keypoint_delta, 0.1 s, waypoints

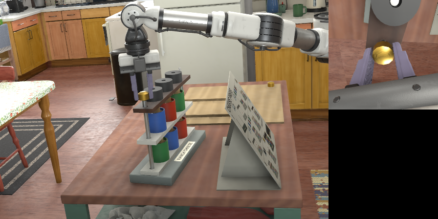R -96 369 1262, 0 100 0, 100 0 7, 31. Base. Camera 1501, -3 31 95, 99 10 0

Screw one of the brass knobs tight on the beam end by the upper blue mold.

R500500501506500512495500487 B501500500
